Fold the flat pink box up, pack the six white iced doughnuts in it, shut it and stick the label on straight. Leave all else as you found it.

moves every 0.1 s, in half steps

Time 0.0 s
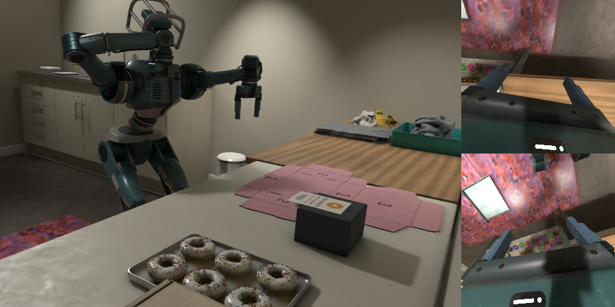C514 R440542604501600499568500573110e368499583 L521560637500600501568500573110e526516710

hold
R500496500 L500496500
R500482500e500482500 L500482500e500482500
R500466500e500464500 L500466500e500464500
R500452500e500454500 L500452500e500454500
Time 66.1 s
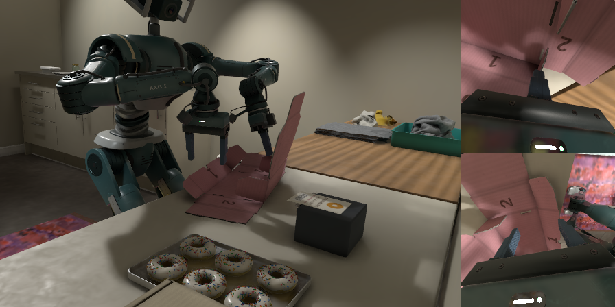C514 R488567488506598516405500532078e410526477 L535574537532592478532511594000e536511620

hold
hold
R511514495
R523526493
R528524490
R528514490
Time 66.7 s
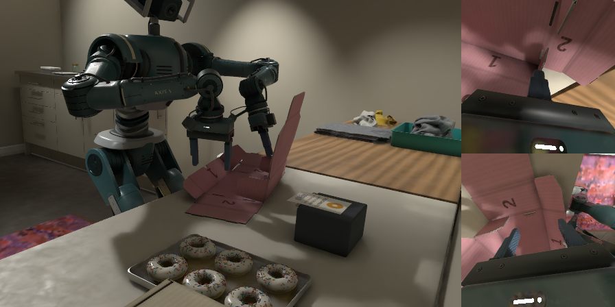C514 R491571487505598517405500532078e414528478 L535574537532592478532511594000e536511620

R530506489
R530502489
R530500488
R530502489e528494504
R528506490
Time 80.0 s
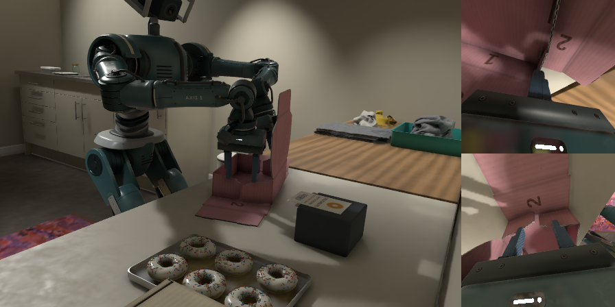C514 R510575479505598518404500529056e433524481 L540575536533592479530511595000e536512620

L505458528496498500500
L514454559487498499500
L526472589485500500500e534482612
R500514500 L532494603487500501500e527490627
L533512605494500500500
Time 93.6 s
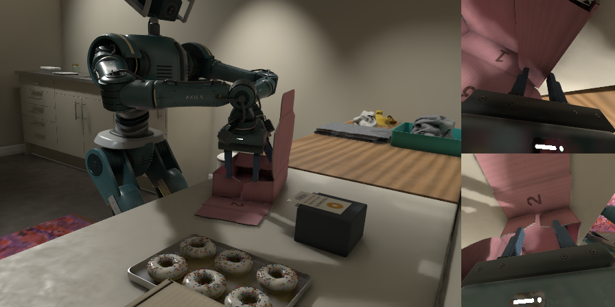C514 R511575479506598517404501529058e433524481 L538578532546581464529524593037e535522621

L503538497527500493500e480494456
L503538497525500492500
L500540496523500493500
L500538496521500493500
L500528496
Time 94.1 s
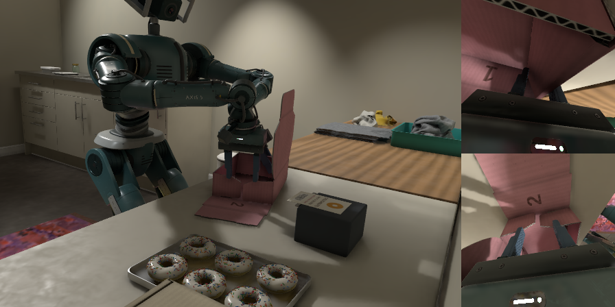C514 R511575479506598517404501529058e433524481 L538585531552583482530502596038e530522611

L500516496504500500500
hold
hold
L502508504501502502493
L504508509
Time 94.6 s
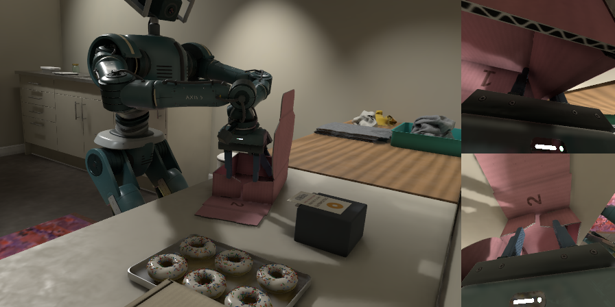C514 R511575479506598517404501529058e433524481 L538586531553584484530500595035e529523610

L503506507501500502493
L504504505500500500493
hold
L503504503500500500493
hold
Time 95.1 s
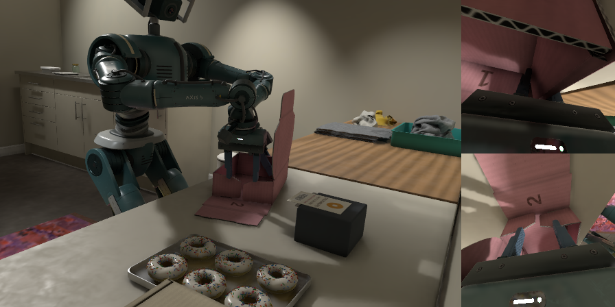C514 R511575479506598517404501529058e433524481 L538587532552584482530501595025e530523612

hold
L503504501504500500493
hold
hold
L503502501
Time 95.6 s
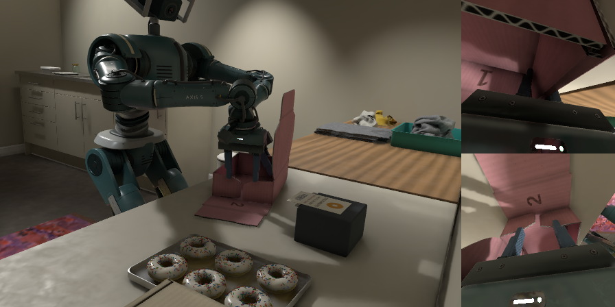C514 R511575479506598517404501529058e433524481 L538587533552584482530502595022e530523612

L503500501504500498493
L503498503504500498504
L503496501504500498504
L503496503
L503496503502500499504
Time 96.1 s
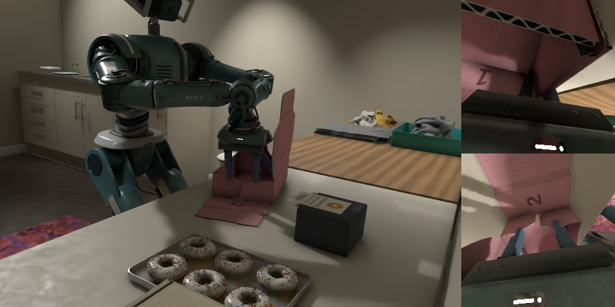C514 R511575479506598517404501529058e433524481 L538585533552584483530501595017e531522612

L503496503502500499504
L503498503502500499504
L503500501502500499504
L503502501502500499504
L502500499500500500504
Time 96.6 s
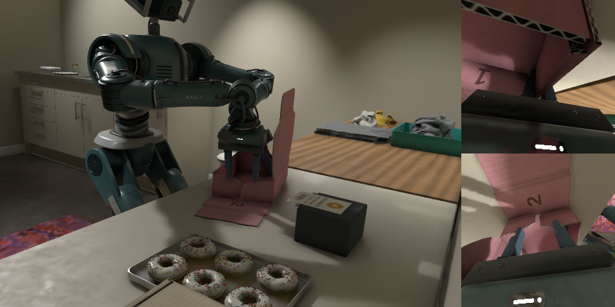C514 R511575479506598517404501529058e433524481 L539585534552584484530500595011e531522613

L501500497500500500504
hold
L500504500498500494508
L498510501494500481500
L497518503494500476500
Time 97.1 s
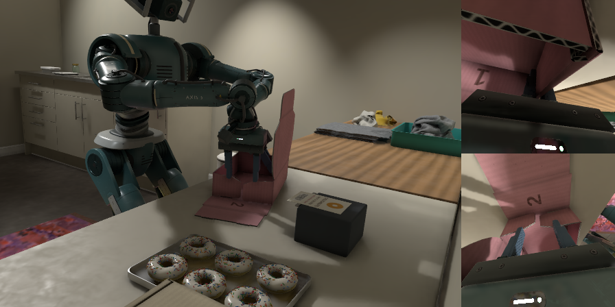C514 R511575479506598517404501529058e433524481 L539586534557581484529498596009e530522612

L496524502498502484500e492510490
L494538502504502494500e491510489
L494548502506502498500
L497554503505502496500
L497556503
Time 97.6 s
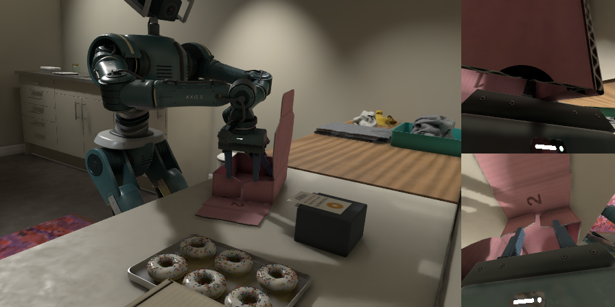C514 R511575480506598516404501529058e433525481 L538587535559579484529497596010e529523611

L499554503504502490510
R503506497501500502500 L503504497500500500500
hold
R503506497500500500500
hold
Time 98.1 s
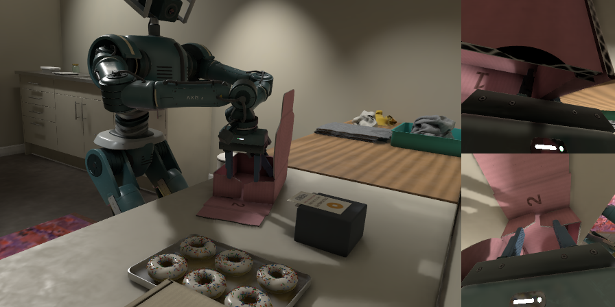C514 R511575479506598517404501529058e434525481 L539588534557581485529498596020e530523611

L500504500500500494497
L500506500
L500506500499500498497
hold
L498508501499500498495
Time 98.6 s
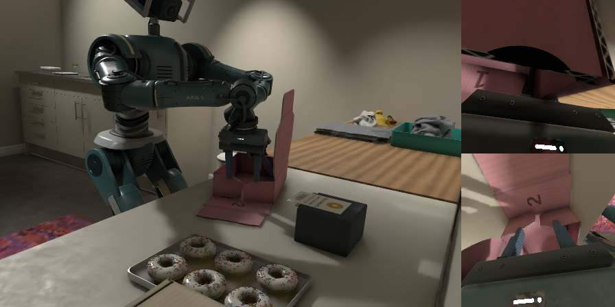C514 R511575479506598517404501529058e434524481 L539587534558580484529497596014e530523611

R497488499 L498506501
R498464494500502500493 L496508500498502496497
R498450475506516498500 L496508500498500494500
R496454454512532497493 L494506502497500493497
R495470437517546495493 L494506502497500493500
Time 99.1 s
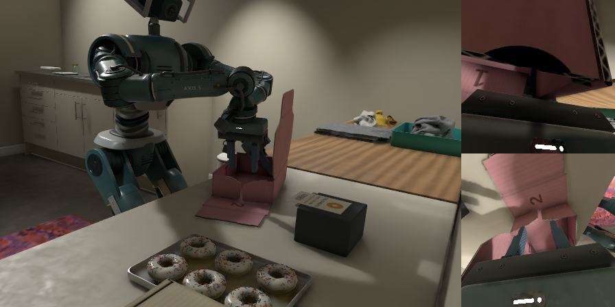C514 R511567474509598520408500539047e433521481 L538587534560579483529498596009e530523611

R497486430519552494493 L494508502497500493497
R498496427520556496493 L494508502497500493500
R500496428520556496493 L494508502497500493500
R499496431519556494493
R497498432519556494493 L499510503497500493500
